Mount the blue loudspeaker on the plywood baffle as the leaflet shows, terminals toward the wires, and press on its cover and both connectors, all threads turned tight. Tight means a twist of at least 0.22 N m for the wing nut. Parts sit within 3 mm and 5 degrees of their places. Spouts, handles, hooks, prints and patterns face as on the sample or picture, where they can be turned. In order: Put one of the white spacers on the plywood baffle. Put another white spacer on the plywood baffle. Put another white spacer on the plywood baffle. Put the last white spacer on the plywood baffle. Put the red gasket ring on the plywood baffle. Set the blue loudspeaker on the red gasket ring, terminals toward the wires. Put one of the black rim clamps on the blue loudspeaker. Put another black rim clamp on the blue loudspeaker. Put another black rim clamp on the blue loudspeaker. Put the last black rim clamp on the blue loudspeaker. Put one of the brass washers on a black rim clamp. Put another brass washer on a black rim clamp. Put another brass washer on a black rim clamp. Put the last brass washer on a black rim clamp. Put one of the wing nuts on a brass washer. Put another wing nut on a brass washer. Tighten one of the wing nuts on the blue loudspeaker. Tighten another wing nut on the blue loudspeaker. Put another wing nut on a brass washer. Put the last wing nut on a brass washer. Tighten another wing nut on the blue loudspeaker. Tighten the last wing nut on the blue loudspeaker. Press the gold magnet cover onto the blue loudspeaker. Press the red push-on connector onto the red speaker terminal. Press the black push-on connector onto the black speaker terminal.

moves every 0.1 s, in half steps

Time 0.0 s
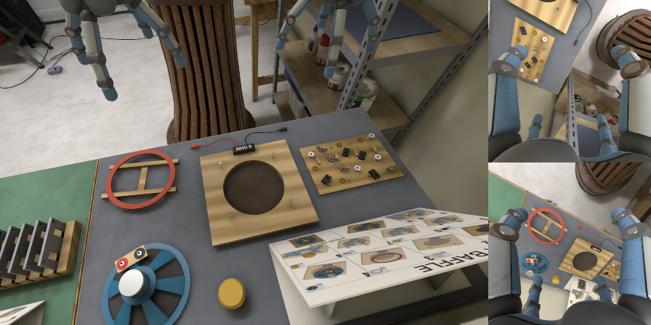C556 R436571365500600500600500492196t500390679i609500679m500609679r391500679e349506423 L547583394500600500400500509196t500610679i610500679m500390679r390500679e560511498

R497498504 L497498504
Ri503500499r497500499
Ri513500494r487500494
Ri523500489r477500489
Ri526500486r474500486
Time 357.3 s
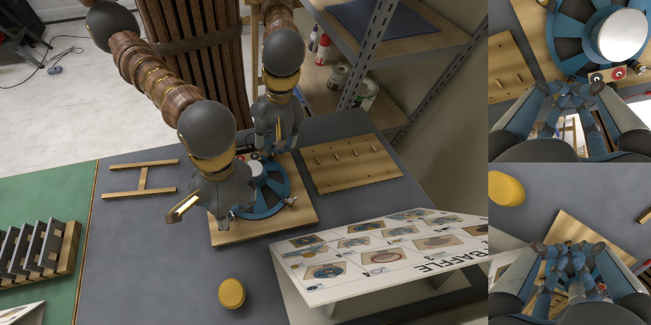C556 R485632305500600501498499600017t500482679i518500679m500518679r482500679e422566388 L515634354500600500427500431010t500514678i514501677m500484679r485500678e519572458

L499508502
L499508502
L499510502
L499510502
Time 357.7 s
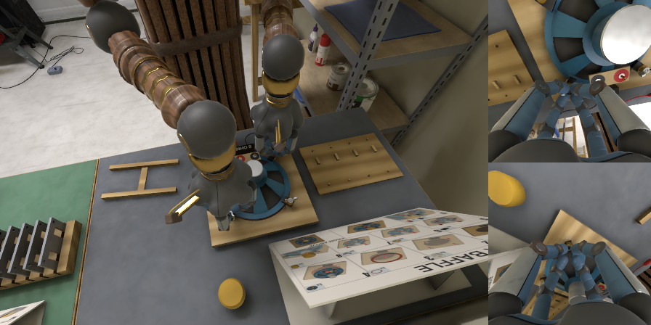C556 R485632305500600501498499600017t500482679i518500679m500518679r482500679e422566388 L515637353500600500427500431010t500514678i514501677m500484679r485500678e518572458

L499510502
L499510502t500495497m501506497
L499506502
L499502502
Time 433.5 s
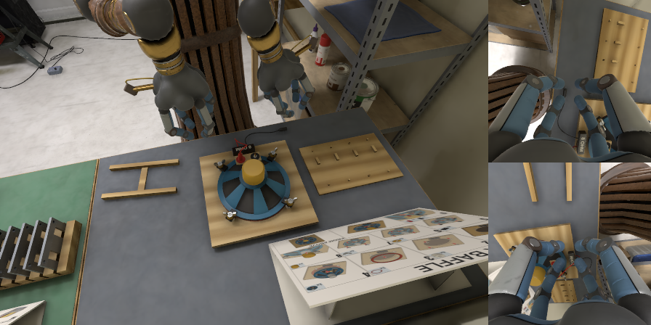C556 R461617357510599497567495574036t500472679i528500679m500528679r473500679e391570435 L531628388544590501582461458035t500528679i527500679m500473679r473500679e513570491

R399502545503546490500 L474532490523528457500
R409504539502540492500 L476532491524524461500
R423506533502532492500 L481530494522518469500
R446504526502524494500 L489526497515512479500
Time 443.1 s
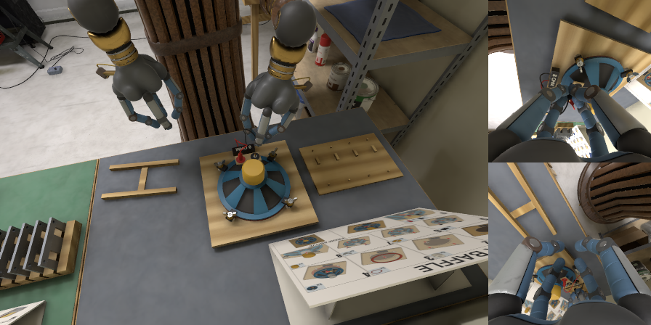C556 R439618367517598496588487547036t500472679i528500679m500528679r473500679e374560459 L505626354471593476594522474005t500508679i508496681m501483679r482502677e515572476

L502498459499500546500
L502504473498500529500
L502508488497500516500i481504489
L499508496500500508500
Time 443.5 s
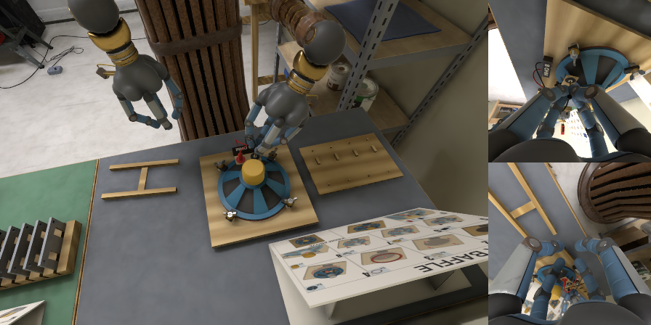C556 R439618367517598496588487547036t500472679i528500679m500528679r473500679e374560459 L505627349453585475588540473005t500508679i508496681m501483679r482502677e517572469

L501504498501500504500
hold
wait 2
L499500502
hold
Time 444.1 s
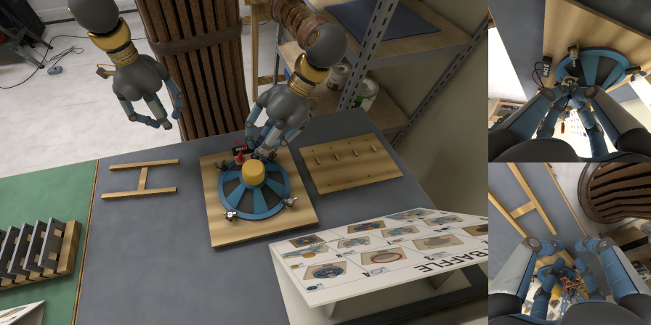C556 R439618367517598496588487547036t500472679i528500679m500528679r473500679e374560459 L505628348452584475587541473005t500508679i508496681m501483679r482502677e518572468

hold
hold
L499498502506498500500
L500496500514496496500
L500496500521494492500
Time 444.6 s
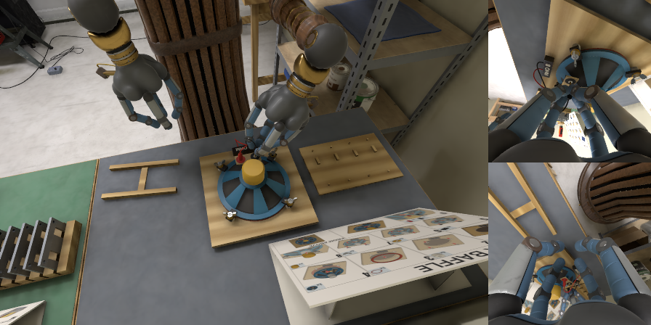C556 R439618367517598496588487547036t500472679i528500679m500528679r473500679e374560459 L505628348455587480589541478005t500508679i508496681m501483679r482502677e518572465

L498496499526492491500
L498496499524492490500
L499498502519494491500
L499502502512496495500
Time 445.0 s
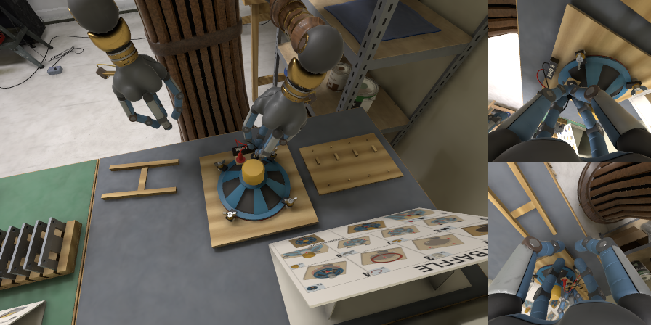C556 R439618367517598496588487547036t500472679i528500679m500528679r473500679e374560459 L505628349461592493592538489005t500508679i508496681m501483679r482502677e520571457

L499506502505498497500
L501508502
L501510502
L501510502
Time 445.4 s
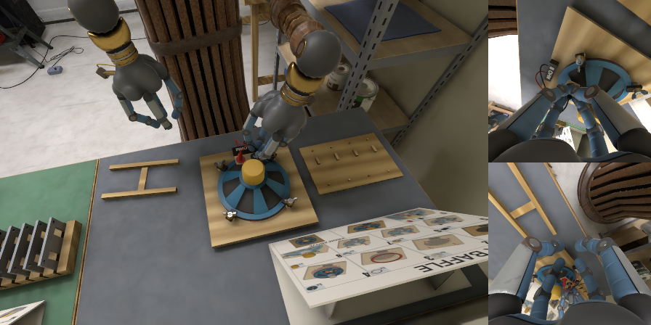C556 R439618367517598496588487547036t500472679i528500679m500528679r473500679e374560459 L505630349462592494592537490005t500508679i508496681m500483679r482502677e520571456

L499506502
hold
hold
hold
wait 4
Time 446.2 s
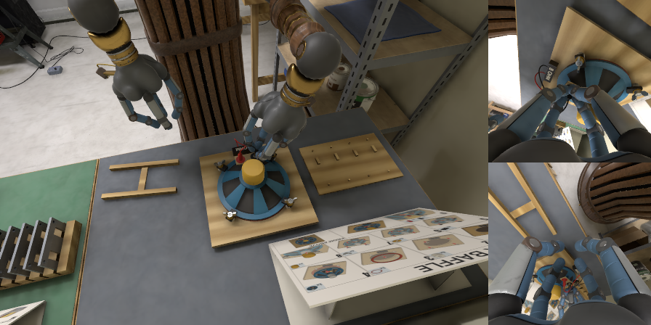C556 R439618367517598496588487547036t500472679i528500679m500528679r473500679e374560459 L505631349462592494592537490005t500508679i508496681m500483679r482502677e520571456

L499502504
L499504504
hold
hold
hold
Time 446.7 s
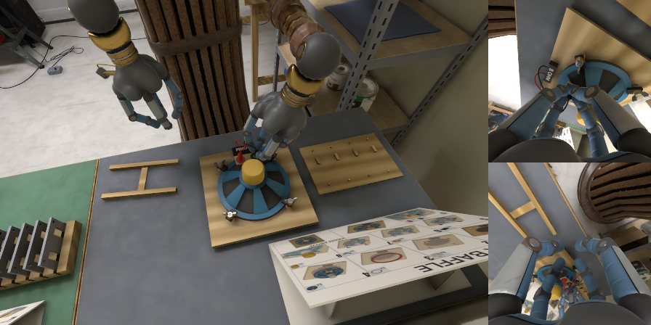C556 R439618367517598496588487547036t500472679i528500679m500528679r473500679e374560459 L505631349462592494592537490005t500508679i508496681m500483679r482502677e520571456

hold
hold
hold
hold
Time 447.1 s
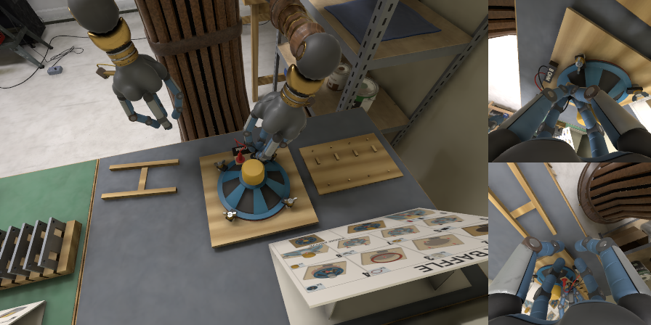C556 R439618367517598496588487547036t500472679i528500679m500528679r473500679e374560459 L505631349462592494592537490004t500507679i505498679m500483679r482502677e520571456

L499500502
Lt500489493i483502489m500516490r513498493
L499498502t500496496i491502493m500511493r508498496
Lt500508499i507502498m500500498r500498500
Lt500517501i519501500m500493500r494498502
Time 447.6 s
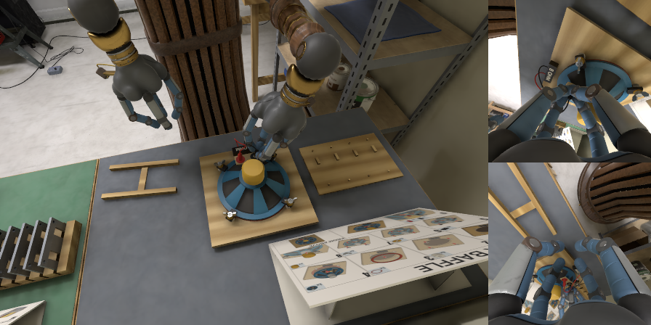C556 R439618367517598496588487547036t500472679i528500679m500528679r473500679e374560459 L505631349462592494592537490006t500509678i506500678m501484678r481502677e520571456

Lt500517501i519500501m499491501r494498502
Lt500510501m498491501r494498502
Lm498493501r495499501
Lr495499501
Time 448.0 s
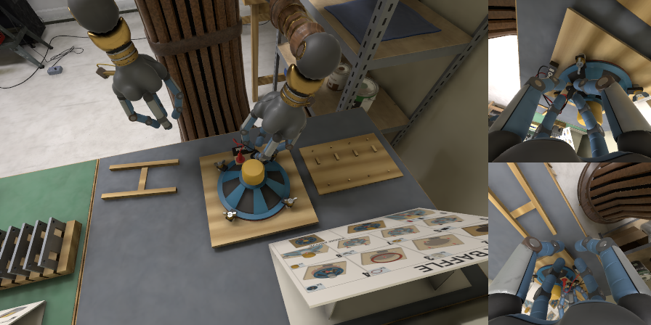C556 R439618367517598496588487547036t500472679i528500679m500528679r473500679e374560459 L505631349462592494592537490031t500525679i524500679m500474678r477500678e520571456

Lm499497501
Lr495499502
L500498500500502500500m500500501
L500490500497510495500
